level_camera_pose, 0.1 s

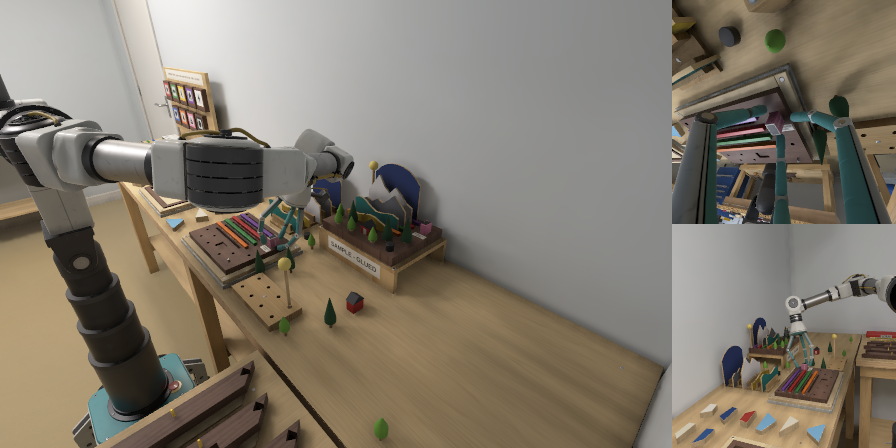R -175 499 808, -40 91 6, -19 -2 -98, 44, tips 0 -36 200, 13 10 200, -30 11 203. Base. Camera 554, -1 48 88, 100 2 0
R456625452460591506481498402044t500500500i500500500m500500500 B500500500

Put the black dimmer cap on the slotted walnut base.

R456625452460591506481498402042t500502500i500498500m502505498
